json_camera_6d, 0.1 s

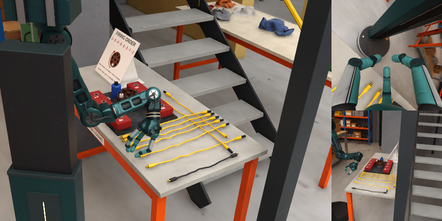R -135 167 1667, -58 81 10, -76 -58 30, 29, tips 0 -23 152, 20 11 152, -20 11 152. Base. Camera 1952, 6 -87 -50
{"arm": {"position": [-0.135, 0.167, 1.667], "rotation": [-0.305, -0.098, -0.947, -0.756, -0.579, 0.304], "gripper": 0.029, "thumb": [0.000, -0.023, 0.152], "index": [0.020, 0.011, 0.152], "middle": [-0.020, 0.011, 0.152]}, "base": [0.000, 0.000, 0.000]}

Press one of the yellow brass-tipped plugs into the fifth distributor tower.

{"arm": {"position": [-0.135, 0.167, 1.666], "rotation": [-0.305, -0.097, -0.947, -0.756, -0.580, 0.303], "gripper": 0.029, "thumb": [0.000, -0.023, 0.152], "index": [0.020, 0.011, 0.152], "middle": [-0.020, 0.011, 0.152]}, "base": [0.001, 0.000, 0.041]}
